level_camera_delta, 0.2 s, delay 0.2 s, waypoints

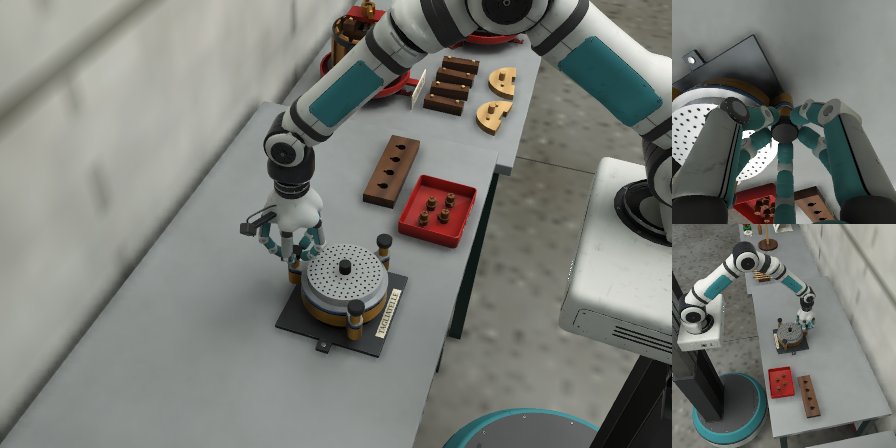R -62 899 865, 0 100 0, 17 0 98, 28, tips 0 -21 145, 21 -6 145, 15 17 145, -12 19 145, -20 -7 145. Base. Camera 1010, 1 69 72, 100 -2 0

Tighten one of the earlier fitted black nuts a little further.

R500490500500500500520t500490501i509496501m504510501r493507501l490497501 B500500500
